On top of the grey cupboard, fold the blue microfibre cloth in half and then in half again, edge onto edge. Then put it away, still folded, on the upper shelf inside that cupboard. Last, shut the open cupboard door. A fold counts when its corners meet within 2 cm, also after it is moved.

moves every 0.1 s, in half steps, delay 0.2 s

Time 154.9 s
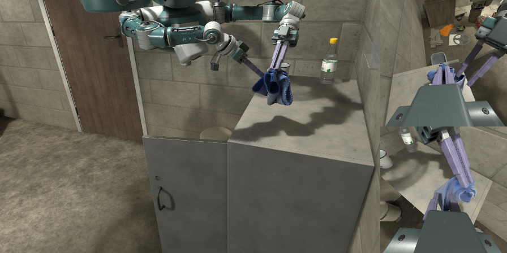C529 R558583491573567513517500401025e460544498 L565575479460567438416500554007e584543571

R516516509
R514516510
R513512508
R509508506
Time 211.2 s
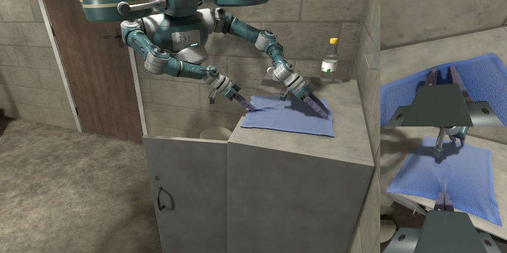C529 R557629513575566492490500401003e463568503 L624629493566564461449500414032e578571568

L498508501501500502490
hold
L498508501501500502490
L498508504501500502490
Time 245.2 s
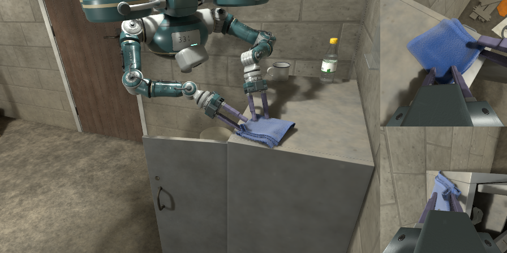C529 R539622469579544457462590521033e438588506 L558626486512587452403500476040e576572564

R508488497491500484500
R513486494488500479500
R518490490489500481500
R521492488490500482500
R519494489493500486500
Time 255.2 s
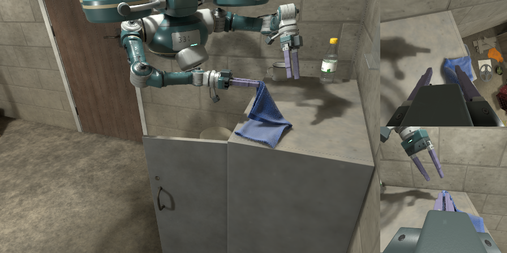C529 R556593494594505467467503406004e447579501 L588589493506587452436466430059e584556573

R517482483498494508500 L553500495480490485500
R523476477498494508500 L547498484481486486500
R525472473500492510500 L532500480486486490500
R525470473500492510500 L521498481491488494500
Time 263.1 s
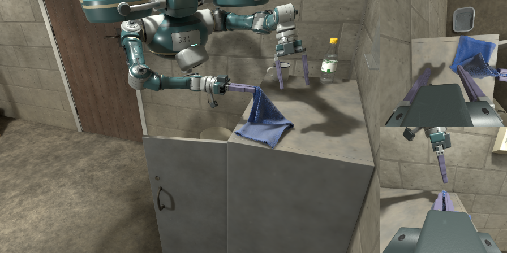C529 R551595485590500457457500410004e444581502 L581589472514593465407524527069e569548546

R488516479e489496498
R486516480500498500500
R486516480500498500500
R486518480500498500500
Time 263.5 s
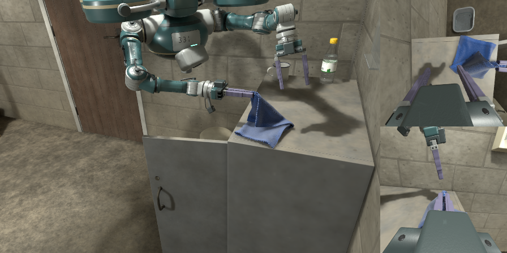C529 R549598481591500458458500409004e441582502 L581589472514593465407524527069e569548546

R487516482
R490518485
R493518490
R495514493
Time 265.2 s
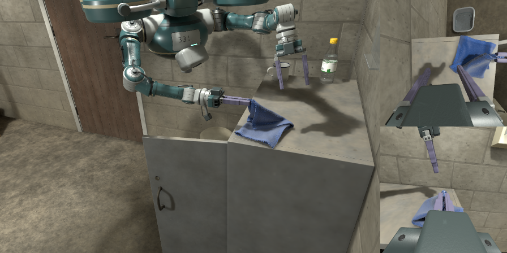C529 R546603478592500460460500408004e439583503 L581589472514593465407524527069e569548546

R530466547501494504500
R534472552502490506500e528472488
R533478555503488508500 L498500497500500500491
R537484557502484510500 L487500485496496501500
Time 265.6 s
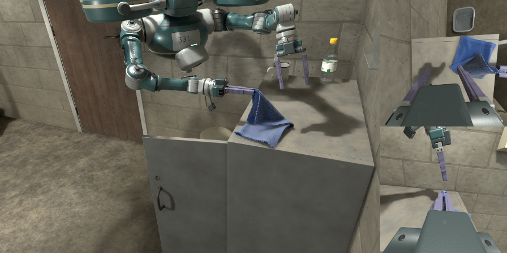C529 R551596486593502462462500407004e442581502 L581589472514593465407524527069e569548546

R537492557504482512500 L475500471493492500481
R537502560505480514500 L468500461490488500500
R535512561504478517500 L469500463490488500500
R535518561504476519500 L480500475
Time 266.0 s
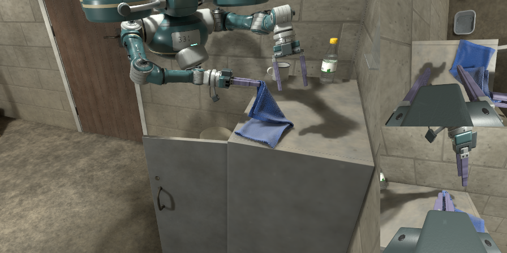C529 R558593497596509472472499404004e448575500 L578589468515591462406525523069e568548545

R533524558502476520500 L490500490496498501500
R531530556498476518500e544464504 L499500498498500501500
R528538554494478519500e542468508
R524542552492478520500
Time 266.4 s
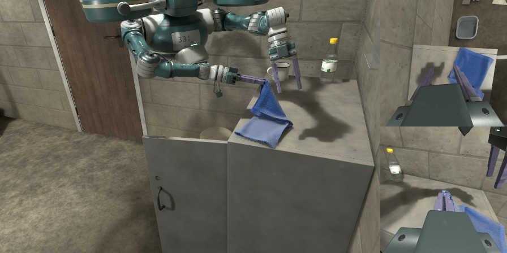C529 R565597508597521487487499401004e455570500 L575589464517590459405526518050e564549542

R522544550491480518500
R520544542490482517500
R516544537491482516500
R512542531491484516500
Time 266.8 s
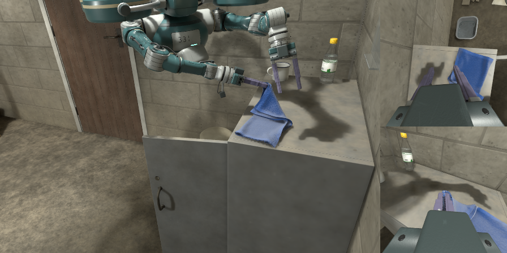C529 R570605518595532499501492400004e463565502 L575589464516590459405525518050e565549542

R509542530492486513500
R508542529492486513500
R508540526492486513500
R506530520492490510500
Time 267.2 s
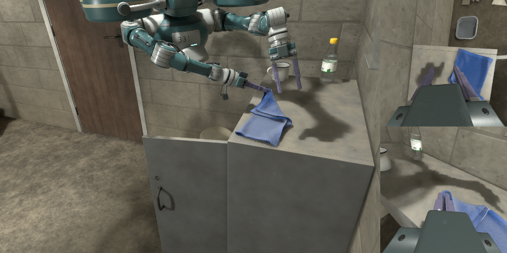C529 R572613525591541506512487402004e469564506 L575589464516590459405525518050e565549542

R505520514496494508500
R501512509498496504500
hold
hold
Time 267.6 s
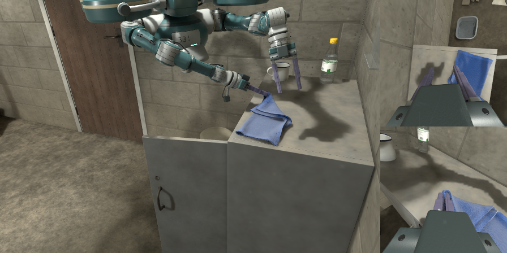C529 R573619528588547509519484403004e474563509 L575589464516590459405525518050e565549542

hold
R500500500502500496500 L500508517504496502497
R500502500504502492500 L497516538507490507491
R501504502507504485500 L495530569512482511500
R501504502510508479500 L489540593516478516487
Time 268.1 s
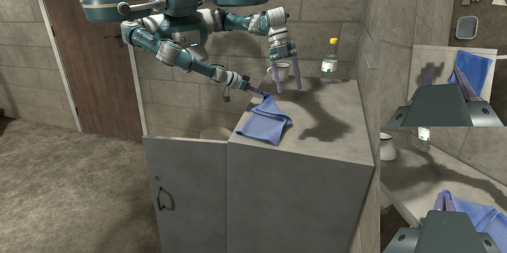C529 R573619528588546510519484403004e474564510 L575589465516590460405525518050e565549543

R500504500510508476500 L489548610520474518500e549526556
R499504498511510478500 L488550613521472520494e545522561
R499504498509508482500 L487550608523474518500
R500504500505506487500 L485552601521478517500
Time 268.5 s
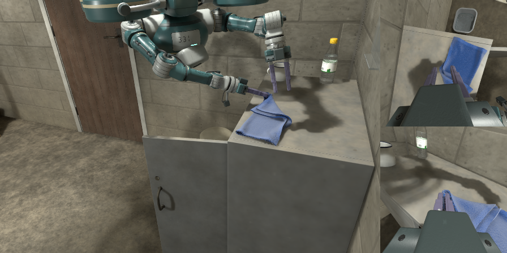C529 R573620529593535508513488402004e468577511 L573596481513595470401515506034e573554551

R499504498503502493500 L484554582520486515500
L482558561518494512500
L480560548517500507500
L481560542516502506500
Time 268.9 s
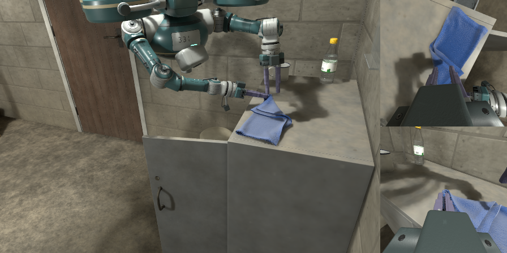C529 R573621529596526506509491401004e463587516 L570606500506599484400504493028e579558562

L484546533513502505500
L489532522509500503500
L494516512
hold
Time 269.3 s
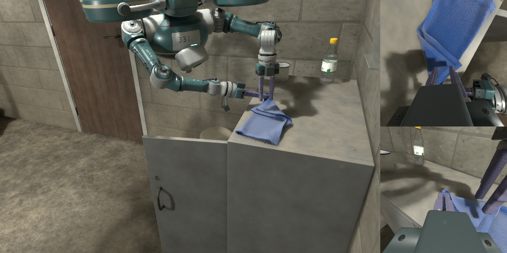C529 R573621528596526506509492401004e463587516 L567617508501600494400500493028e580563565

hold
hold
L503508501502500503500
L503520501503502508500
L504526502504502512500
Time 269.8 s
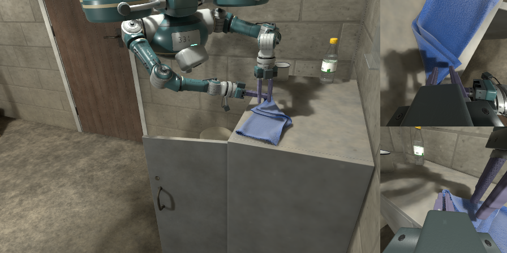C529 R573621528596526506509491401004e463587516 L566619509501600496400500493028e580564565

L501522502505500514500
L499510503504500512500
L498500501
hold
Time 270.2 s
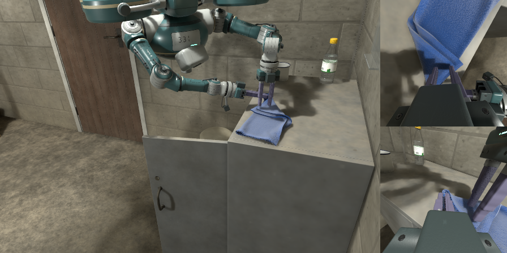C529 R573621528596526506509492401004e463587516 L566623510494600499400494494028e579565565

L502500499
L500504500
L500506500
L500504500500500500472
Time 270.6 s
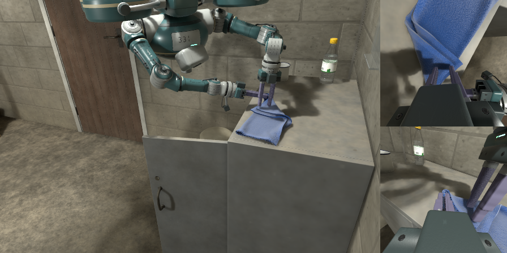C529 R573621528596526506509491401004e463587516 L566623510491600500401491494028e579565565

hold
hold
hold
hold
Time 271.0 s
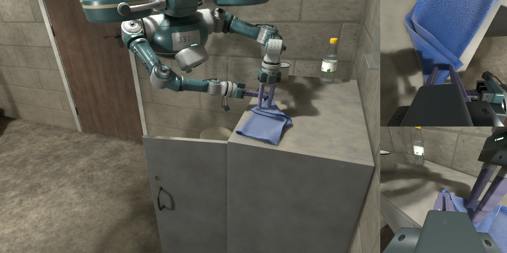C529 R573621528596526506509492401004e463587516 L566624510491600500401491494027e579566565

hold
hold
L500502500
hold
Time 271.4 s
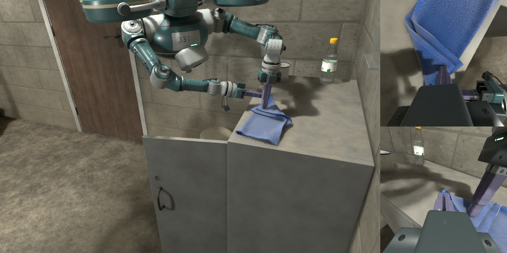C529 R573621528596526506509492401004e463587516 L566624510491600500401491494000e579566565

hold
hold
L500500500500500500528
hold
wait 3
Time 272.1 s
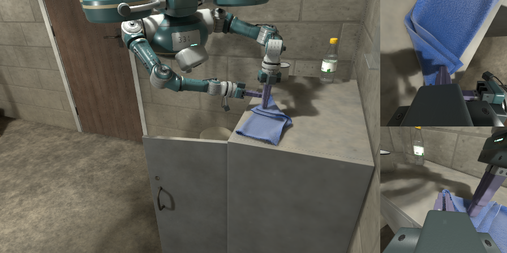C529 R573621528596526506509492401004e463587516 L566624510491600500401491494000e579566565

hold
hold
hold
hold
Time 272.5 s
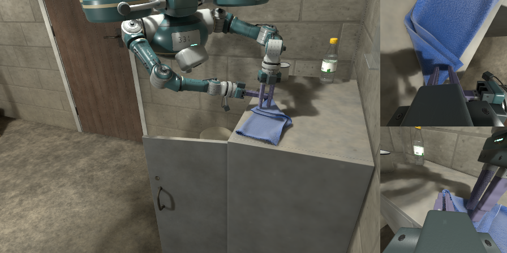C529 R573621528596526506509492401004e463587516 L566624510491600500401491494027e579566565

hold
L500502500
L500506500
L500510500501498497500
L498514501
L497514499
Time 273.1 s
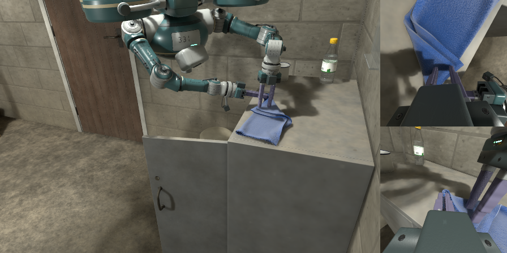C529 R573621528596526506509492401004e463587516 L566625510491600500401491494028e579566565

hold
L500504500
hold
hold
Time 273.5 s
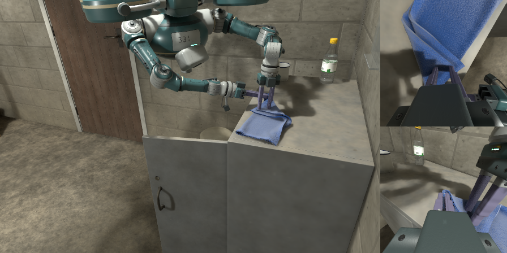C529 R573621528596526506509491401004e463587516 L566627510492600500401492493028e579567565

hold
L500502500
hold
L500504500
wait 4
L500502500500500500490
L500504500500500500490
L500504500500500500490
hold
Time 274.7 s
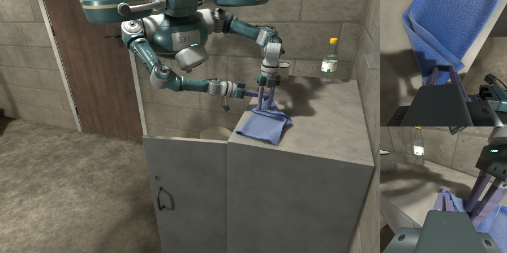C529 R573621528596526506509491401004e463587516 L566627510492600500401492493028e579567565

L498502501498500501490
L498502501498500501491
L498502501500500500494
L498502501500500500495
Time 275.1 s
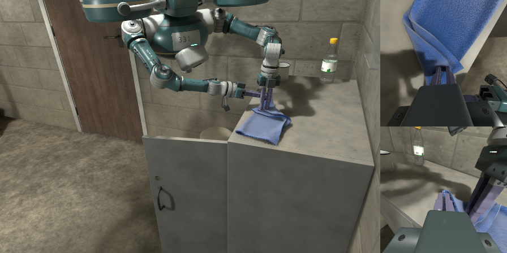C529 R573621528596526506509491401004e463587516 L566627510492600499401492493009e579567565

hold
L500502500
L500504500
hold
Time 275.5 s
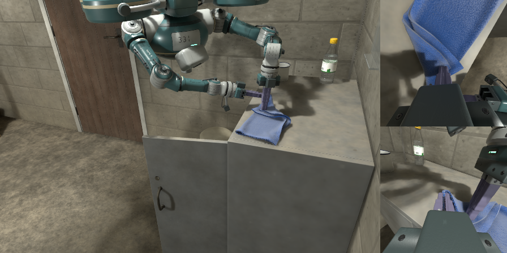C529 R573621528596526506509491401004e463587516 L566627510492600499401492493000e579567566

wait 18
L500504500
hold
hold
L498502501
hold
L500502500
hold
hold
hold
hold
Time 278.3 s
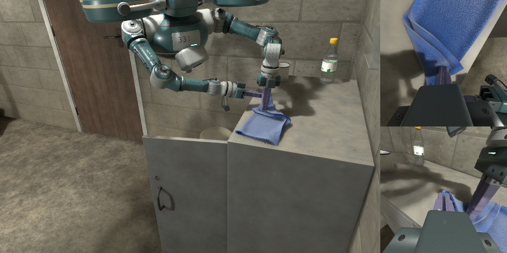C529 R573621528596526506509491401004e463587516 L566628510492600499401492493000e579567565

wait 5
L500504500
hold
hold
L498502501
hold
hold
hold
L500486500501502502500
L500472500501502502520
L500474500
hold
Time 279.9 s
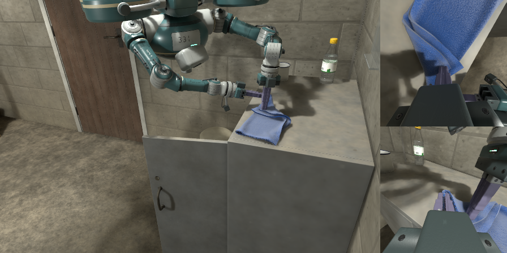C529 R573621528596526506509491401004e463587516 L566626510491600499401491494000e579567565

hold
hold
hold
L502498499502500499512
